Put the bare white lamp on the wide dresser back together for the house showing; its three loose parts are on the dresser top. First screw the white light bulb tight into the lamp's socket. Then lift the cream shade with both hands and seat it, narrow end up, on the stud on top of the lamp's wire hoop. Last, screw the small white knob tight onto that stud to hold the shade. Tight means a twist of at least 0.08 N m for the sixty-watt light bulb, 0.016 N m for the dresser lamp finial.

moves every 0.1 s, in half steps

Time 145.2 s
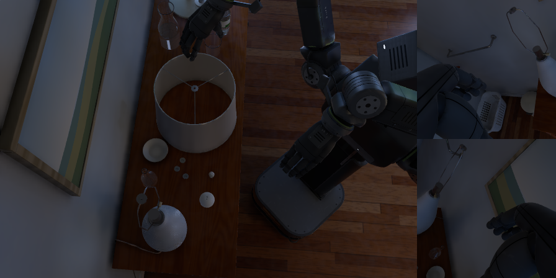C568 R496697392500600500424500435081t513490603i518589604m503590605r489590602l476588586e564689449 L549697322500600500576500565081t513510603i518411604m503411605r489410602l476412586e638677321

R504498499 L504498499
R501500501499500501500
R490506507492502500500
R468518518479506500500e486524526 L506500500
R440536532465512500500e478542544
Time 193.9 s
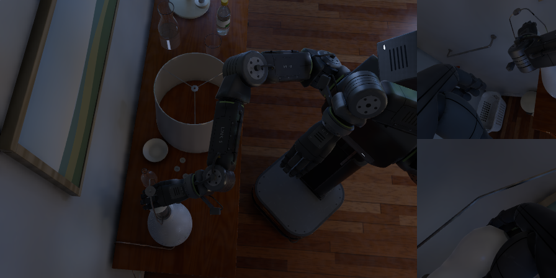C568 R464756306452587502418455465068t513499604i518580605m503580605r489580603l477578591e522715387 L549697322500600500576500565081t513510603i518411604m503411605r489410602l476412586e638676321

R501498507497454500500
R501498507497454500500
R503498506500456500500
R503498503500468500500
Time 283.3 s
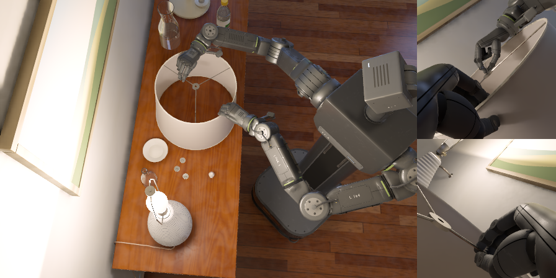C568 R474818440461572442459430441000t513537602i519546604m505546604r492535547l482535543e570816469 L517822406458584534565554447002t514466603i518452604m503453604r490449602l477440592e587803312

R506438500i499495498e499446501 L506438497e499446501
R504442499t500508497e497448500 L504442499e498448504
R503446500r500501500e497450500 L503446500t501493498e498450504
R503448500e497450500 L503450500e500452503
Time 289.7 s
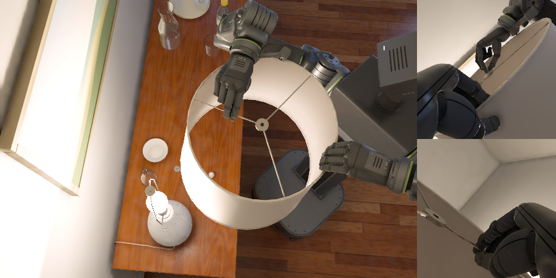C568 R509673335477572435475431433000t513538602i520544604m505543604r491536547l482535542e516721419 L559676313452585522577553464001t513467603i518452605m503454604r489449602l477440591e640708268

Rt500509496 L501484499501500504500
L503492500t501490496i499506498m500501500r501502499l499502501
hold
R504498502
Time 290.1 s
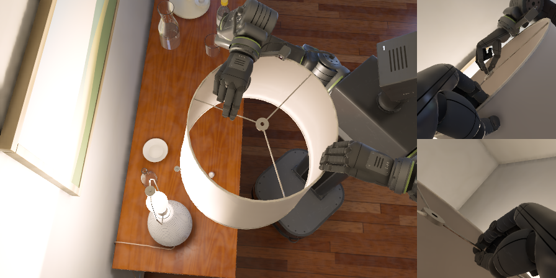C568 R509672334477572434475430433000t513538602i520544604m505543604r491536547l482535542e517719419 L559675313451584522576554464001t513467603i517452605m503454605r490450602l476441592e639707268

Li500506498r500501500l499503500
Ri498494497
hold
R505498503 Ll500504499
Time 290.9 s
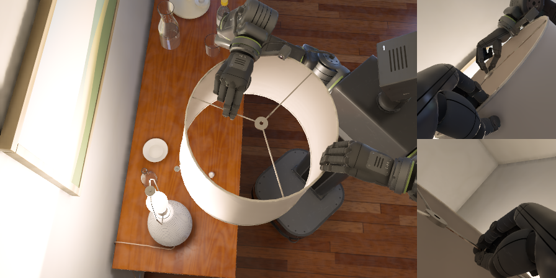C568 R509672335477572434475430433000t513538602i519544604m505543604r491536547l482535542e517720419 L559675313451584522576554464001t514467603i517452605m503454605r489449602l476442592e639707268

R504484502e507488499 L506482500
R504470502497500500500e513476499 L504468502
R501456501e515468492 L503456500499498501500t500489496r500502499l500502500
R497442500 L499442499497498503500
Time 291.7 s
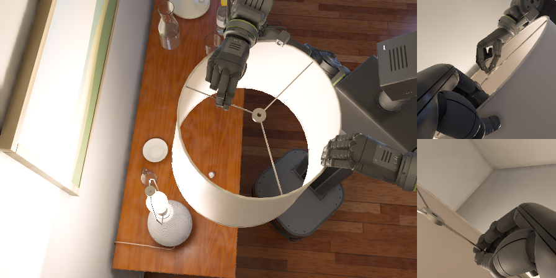C568 R504655332475570434477429434000t513538602i519544604m505543604r491536547l482535542e524707413 L554659310449583522574556463001t513467603i517452605m503454605r489450602l476442592e634698279

R444464467502504511500 L441486461504502513500
R441482464504504510500 L436504458504502510500
R442500466502504509500 L437518460504502510500
R446520470 L442532466504500507500
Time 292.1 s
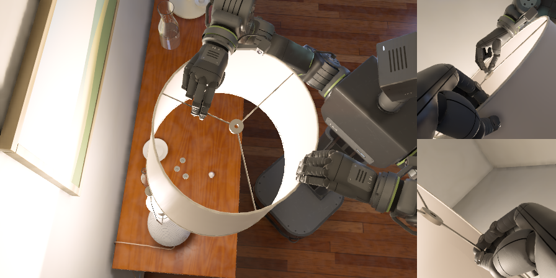C568 R493653325470570436479429432000t513538602i519544604m505543604r491536547l482535542e527702403 L541660302445580525570560463001t513467603i517452605m503454605r489450602l476442592e626699281

R450536475 L449542473
R457552479 L459550481501498501500t500489496m501502499r500501500l501502500
R464562484499500499500 L465556485499498499500
R469570490499500496500 L474560489499498496500e494528478
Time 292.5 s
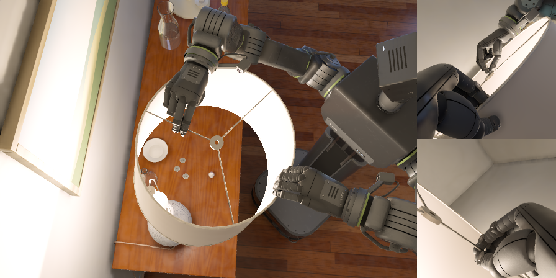C568 R484662321469570435479429433000t513538602i519544604m505543604r491536547l482535542e523708402 L533670298445580524571560464001t513467603i517452605m504454605r489450602l477442592e622705278

R476572492497498494500 L479562492497498494500e496528477
R479574495497498494500 L482560495497498494500e494530478
R482574495496496493500 L485560498497498494500
R481574493496496493500 L485558498497496494500
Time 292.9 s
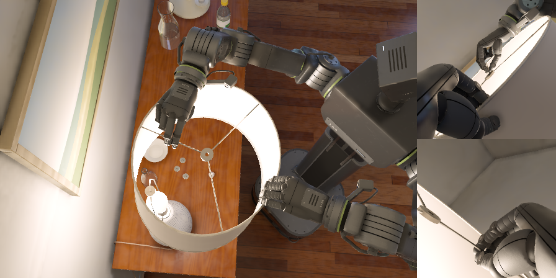C568 R480676320473570434477428434000t513538602i519544604m505543604r491536547l482535542e517718407 L529681297447582522574557463000t513466603i517452605m504454605r489450602l477442592e621710274

R479576495496496493500 L485560498497496494500
R479576495499498493500 L482560498496498493500
R479574495499498493500 L482558498497498494500
R475572493497496494500 L479558497497498494500
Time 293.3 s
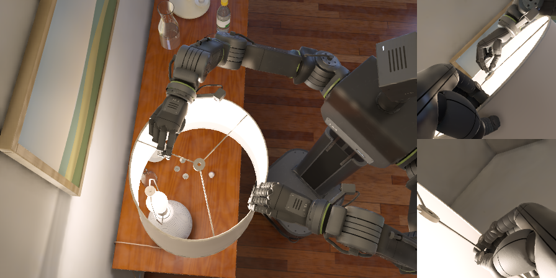C568 R475690318477570432475428435000t513538602i519544604m505543604r491536547l482535542e513728410 L525692297451585520577553464000t513466603i517452605m504454605r489450602l477442592e620715271

R471570494497496494500 L475558496497498494500
R465568491497498494500 L469558496499498496500
R461566489499498496500 L464558492497498497500
R455560489t499509496 L457554491499498499500
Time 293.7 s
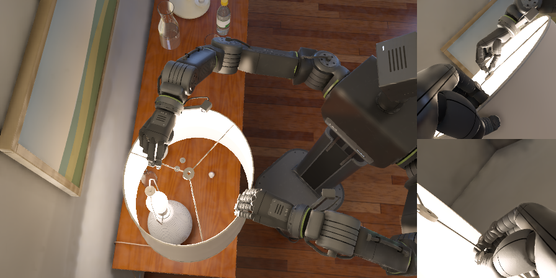C568 R468702316480570431474428435000t513538602i519544604m505543604r491536547l482535542e511736411 L518703295453587518579550464000t513466603i517452605m504454605r489450602l477442592e617719270

R451556487t499509497 L452552489e467520511
R450550486 L451548487
R450546486500500500500 L450546486
R453538486t500510496i499493497m500496498 L453540486
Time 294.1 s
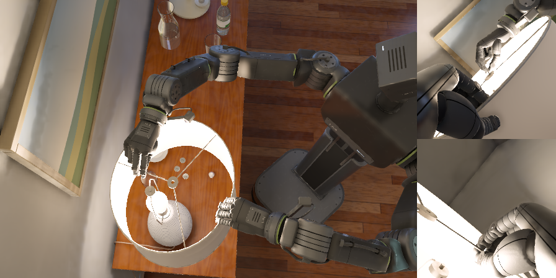C568 R458711314481570431474428435000t513538603i519544604m505543604r491536547l482535542e510740407 L508712293454587518579549464000t513466603i517452605m504454605r489450602l477442592e611723272

R455532489 L457534488500498503500
R462524488500500503500m499495498 L464528490e468510524
R469520490 L469522490
R476514492 L476516492
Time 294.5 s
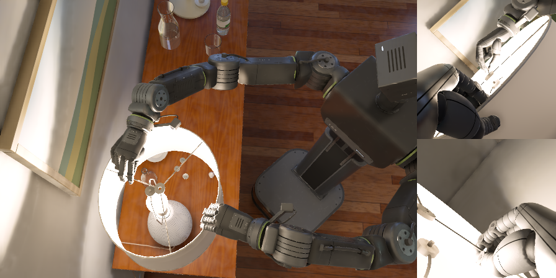C568 R450716312481569431474428435000t513538603i520543604m504542604r491536547l482535542e510741401 L501717291453587517579550464000t513466603i517452605m504454605r489450602l477442592e606725276

R482510495 L482512495
R489506497 L489508497503498503500
R496504498 L496506498
R501502499 L501502499
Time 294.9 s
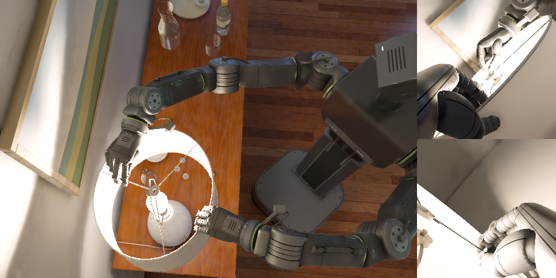C568 R447718311481569431474428435000t513538603i520543604m504542604r491536547l482535542e511741397 L498719290453586518579551465000t513466603i517452605m504454605r489450602l477442592e603726279

hold
R507498502501500501500
hold
hold
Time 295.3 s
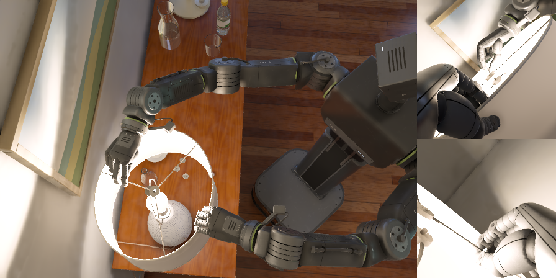C568 R447718311480570431475428435000t513538603i520543604m504542604r491536547l482535542e511741397 L498719290452586518579551465000t513466603i517452605m504454605r489450602l477442592e603726279

hold
hold
R507496499 L507498499
L510498499
R508496500
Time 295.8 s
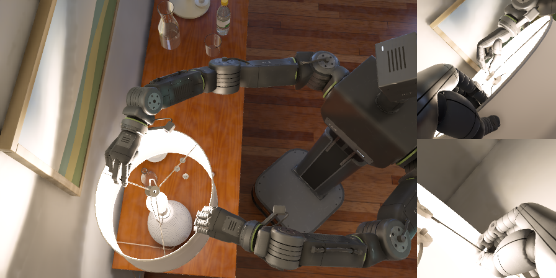C568 R447718311480570431475428435000t513538603i520543604m504542604r491536547l482535542e511740397 L498719290452586518579551465000t513466603i517452605m504454605r489450602l477442592e603726278

hold
hold
Li500505498m499501499r500502499
hold
L506498500
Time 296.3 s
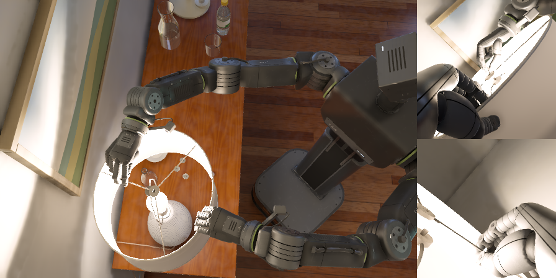C568 R447718311480570431475428435000t513538603i520543604m504542604r491536547l482535542e511740397 L498719290452586518579551465000t513466603i518452605m503454604r489450602l477442592e603727278

R504498502t501511495 L504498502
R501500501 L501498501
R498500504 L497500503
R495502507 L494502505
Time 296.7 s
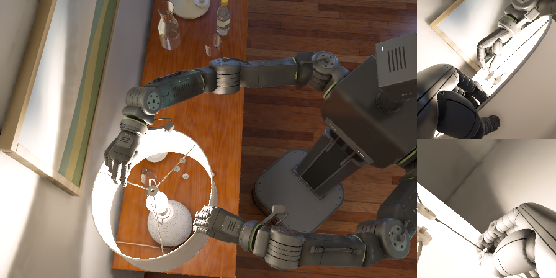C568 R446718311480570431475428435000t513538603i520544604m504542604r491536547l482535542e511740397 L497719290452586518579551465000t513466603i518452605m503454604r489450602l477442592e602726279

R491504508 L493504507499500501500
R493504507 L493504507
R497504505 L497504505t500488495i500505499m501502499l499502500
R501502504 L500504503
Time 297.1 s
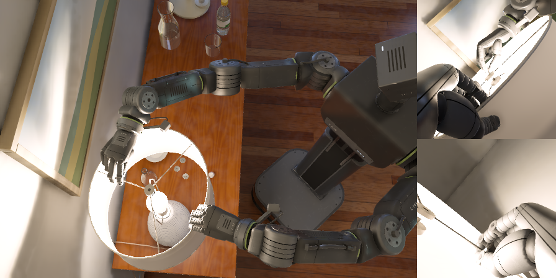C568 R444719312480570431475428435000t513538603i520544604m504542604r491536547l482535542e511740395 L494720291452586518579551465000t513466603i518452605m503454604r489450602l477442592e600727282

R503502503 L504502502
L504502502
hold
hold
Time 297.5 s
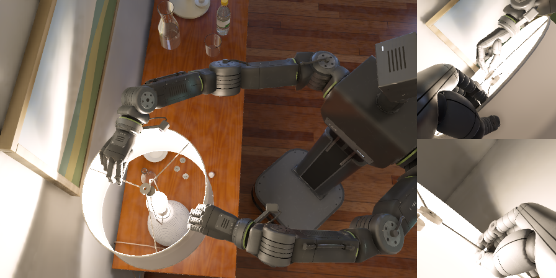C568 R443720312480570431475428435000t513538603i520544604m504542604r491536547l482535542e512740395 L494721292452586518579551465001t513466603i518452605m504454604r489450602l476442592e599727282

hold
Lt500489496l501503500
Lt500491497m500501500
Lt500492497i500504499r500501499
Rt501510496 Lt500493498
Lt500493498i500503499r500501500
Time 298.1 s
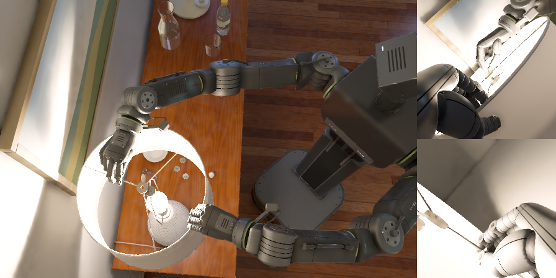C568 R443720312480570431475428435000t513538603i520544604m504542604r491536547l482535542e512740395 L494721292452586517579551465002t513467604i518452605m504454605r489449602l477442592e599727282

Lt500494498m499500500r500501500l500502499
Ri498493497
hold
Lt499494498l500501500
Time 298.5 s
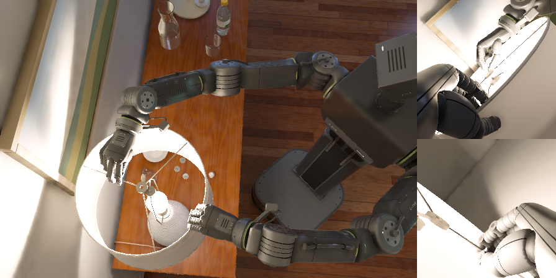C568 R443720312480570431475428435000t513538603i519544604m504542604r491536547l482535542e512740395 L494721292452586517579551465002t513467604i518452605m503454605r489449602l477442592e599727282

Lt499495498i500503499
Lt499496499l500501500
Lt500497499i500502500
hold
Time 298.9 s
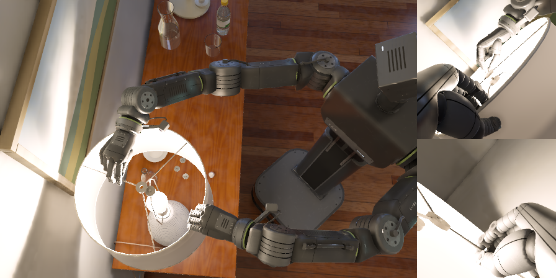C568 R443720312480570431475428435000t513538603i519544604m504542604r491536547l482535542e512740395 L494721292452586517579551465003t513468604i518451606m503454605r489449602l477442592e599727282

Lt500497499l500501500
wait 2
R508498500 L510498499t500497499
R511498501
R514498501 L514498498
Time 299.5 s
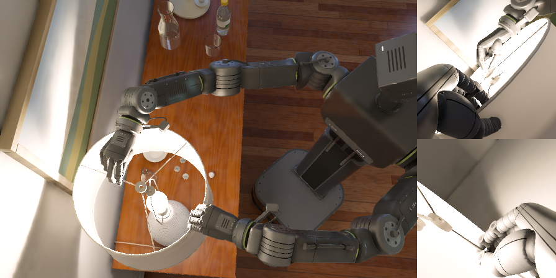C568 R444720312480570431475428435000t513538603i519544604m504542604r491536547l482535542e511740395 L494721291452586517579551465003t513468604i518451606m503454605r489449602l477442592e600727281

R517498498 L517498498
R519498497 L519500497
R521498497e498500510 L520500495
R521498497 L522500494t500497499
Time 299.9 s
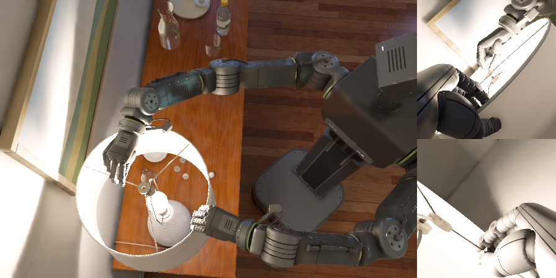C568 R445720311480570431475428435000t513538603i519544604m504542604r491536547l482535542e511741397 L496721291452586517579551465004t513468604i518451606m503454605r489449602l477442592e602728279

R521498497 L521498497
R520500498 L521498497
R519498497 L519498497
R514498498 L516498497
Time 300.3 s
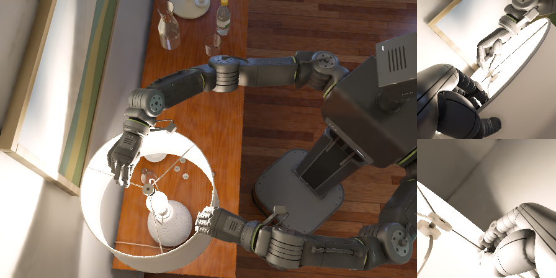C568 R448721311480570431475428435000t514538603i519544604m504542604r491536547l482535542e510742400 L498721290452586517579551465004t513469604i518451606m503454605r489449602l477442592e604728276

R513496499t500510496
R508498500 L510498499
hold
hold
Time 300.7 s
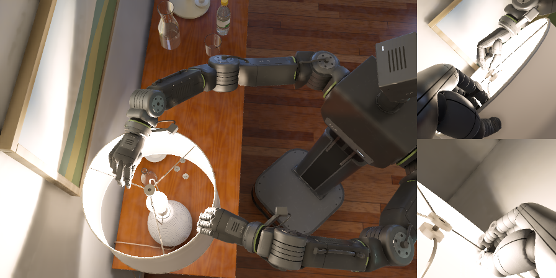C568 R449721311480570431475428435000t513538603i519544604m504542604r491536547l482535542e510742400 L499722290452586517579551465004t513469604i518451606m503454605r489449602l477442592e605728275

hold
R507498502 L506500500
R507500502 L506502500
R507504502 L507504502
R506506500 L507504502
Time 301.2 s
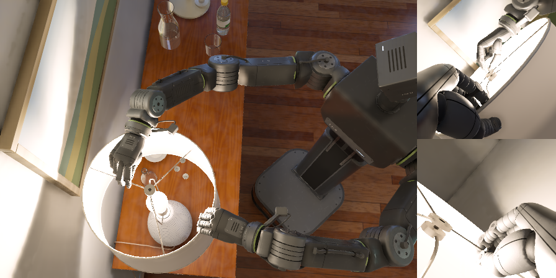C568 R449721311480570431475428435000t513538603i519544604m504542604r491536547l482535542e510743401 L499722290452586517579551465004t513469604i518451606m503454605r489449602l477442592e605729275

R506506500 L507506502
R506506500 L506506500
R507504502 L507506499
hold
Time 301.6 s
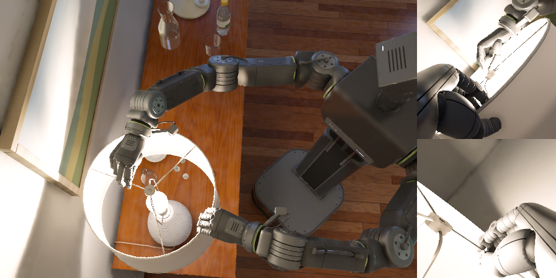C568 R449723311480570431475428435000t513539603i519544604m504542604r491536547l482535542e510744401 L499724290452586517579551465004t513468604i518451606m503454605r489449602l477442592e605730275

hold
hold
Rt500507497i499494498m500497498 Lt500498499i499502499
Rt500502499i500498499m500499499 Lt500499500i500501500r500501500l500501500
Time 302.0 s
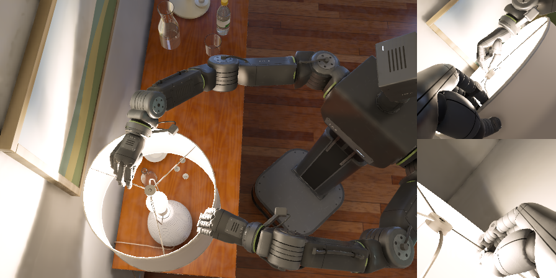C568 R449723311480570431475428435000t513539603i520544605m504542604r491536547l482535542e510744401 L499724290452586518579551465004t513468604i518451606m503454605r489449602l477442592e605730274

Rt500499500i500501500m500501500 L506498500500500500500t500501500i500499500m500499500r500499500l500499500
Rt500499500m500501500 Lt500502500m500498500r500498500l500498500
Rt500497500i500502500m500503500r500500501l500500501 Lt500502500i500498500m500497500r500498500l500497500
Rt500489501i501508500m500510501r500499504l500499503 Lt500503500i500497500m500497500r500497500l500497500
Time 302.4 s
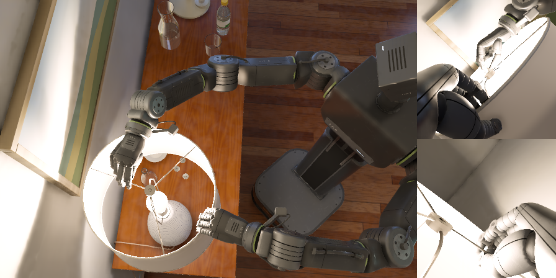C568 R449723311480570431475428435000t513536603i520546605m504545604r491536547l481535543e510744401 L499724290452586517579551465008t513470604i518449606m503452605r489447603l477439592e605730275

Rt500484501i501513500m501515501r500499503l501498503 Lt500506500i500493499m500493500r500495500l500495500
Rt500485501i500512500m501513501r500498505l500499503 Lt500512500i500490499m500488500r500491500l500491500
Ri499507501r500500503 L506500500t500511500i500490499m500488500r500491500l500491500
Rr500501503l500500501 Lr500494500l500495500
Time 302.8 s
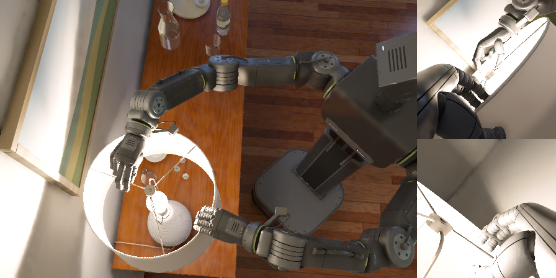C568 R449723311480570431475428435026t513520604i520559605m505559605r492535552l481534546e510744401 L499724290452586518579551465030t513481604i518439605m503440605r489438603l477430592e605730275

Rr500500502l500500501 Ll500501500
hold
Rl500500501 Ll500504500
Rr500499501l501500501 Ll500504500
Rl501500501 Li499501500
Rl500500501
Rr500500501l500500501
Rl500500501
L506498500
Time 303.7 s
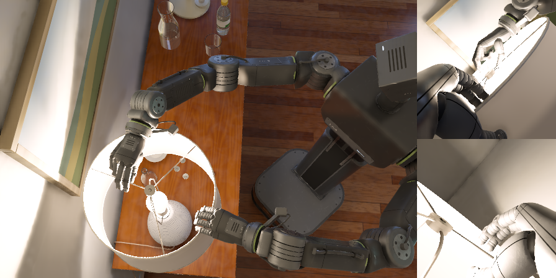C568 R449723311480570431475428435027t513519604i520559606m505559605r492534556l482533549e510744401 L499724290452586517579551465033t513483604i517438605m503438605r489436603l477435592e605730275

R507494505l500500501 L507496499
R508488512 L510492499
R512478522 L511486498
R514468530 L514480498
